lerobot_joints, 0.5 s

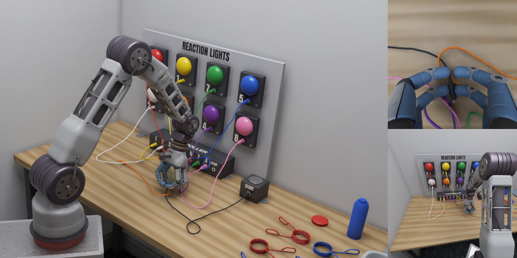R joints 60 31 113 -2 54 -95, 520 -378 27, -18 24 -95, 81 59 0, 5, tips 18 -11 130, 18 10 131, -18 11 132, -18 -14 132. Torso joints 301. Base. Camera -925 -73 893, 89 -24 -39, -23 -97 8
{"j1.pos": 60.2, "j2.pos": 30.6, "j3.pos": 113.0, "j4.pos": -2.4, "j5.pos": 53.7, "j6.pos": -94.8, "grip.pos": 4, "thumb_x.pos": 18.4, "thumb_y.pos": -10.6, "thumb_z.pos": 130.4, "index_x.pos": 18.4, "index_y.pos": 10.3, "index_z.pos": 130.7, "middle_x.pos": -18.4, "middle_y.pos": 11.2, "middle_z.pos": 131.7, "ring_x.pos": -18.4, "ring_y.pos": -13.7, "ring_z.pos": 131.8, "t1.pos": 300.7, "forward.pos": 0.0, "left.pos": 0.0, "turn_left.pos": 0.0}

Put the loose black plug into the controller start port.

{"j1.pos": 56.6, "j2.pos": 28.6, "j3.pos": 115.9, "j4.pos": -8.1, "j5.pos": 51.5, "j6.pos": -105.6, "grip.pos": 4, "thumb_x.pos": 19.1, "thumb_y.pos": -10.3, "thumb_z.pos": 131.0, "index_x.pos": 18.4, "index_y.pos": 10.5, "index_z.pos": 130.8, "middle_x.pos": -18.4, "middle_y.pos": 7.2, "middle_z.pos": 129.1, "ring_x.pos": -18.4, "ring_y.pos": -6.9, "ring_z.pos": 128.6, "t1.pos": 300.7, "forward.pos": -0.1, "left.pos": 0.1, "turn_left.pos": 0.0}
